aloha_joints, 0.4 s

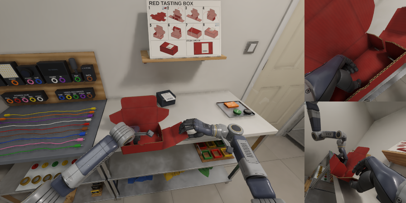R joints 59 42 -52 63 120 -87 -88, 510 -221 893, 23 75 -62, 19 60 78, 23, tips 15 27 125, 21 65 126, 4 65 125, -12 66 121, -27 68 110. L joints 21 48 -68 93 21 -79 48, 532 19 837, 0 -8 -100, -99 13 -1, 26, tips 15 -26 124, 21 -65 125, 4 -67 124, -13 -70 122, -28 -72 109. Torso joints 519. Base. Head -7 36. Camera 115 -12 1398, 81 -10 -58, -12 -99 0
[0.367, 0.838, -1.185, 1.618, 0.373, -1.384, 0.838, 0.27, 0.015, -0.026, 0.124, 0.021, -0.065, 0.125, 0.004, -0.067, 0.124, -0.013, -0.070, 0.122, -0.028, -0.072, 0.109, 1.031, 0.727, -0.903, 1.100, 2.090, -1.525, -1.541, 0.24, 0.015, 0.027, 0.125, 0.021, 0.065, 0.126, 0.004, 0.065, 0.125, -0.012, 0.066, 0.121, -0.027, 0.068, 0.110, 0.519, 0.000, 0.000, 0.000, -0.120, 0.621]

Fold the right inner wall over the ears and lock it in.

[0.375, 0.813, -1.205, 1.600, 0.349, -1.352, 0.842, 0.26, 0.016, -0.028, 0.124, 0.021, -0.068, 0.125, 0.004, -0.068, 0.125, -0.013, -0.070, 0.122, -0.028, -0.071, 0.109, 0.789, 0.939, -0.891, 1.060, 2.152, -1.559, -1.409, 0.22, 0.015, 0.028, 0.124, 0.021, 0.065, 0.125, 0.004, 0.066, 0.125, -0.012, 0.066, 0.121, -0.027, 0.068, 0.110, 0.518, 0.000, 0.000, 0.000, -0.120, 0.621]
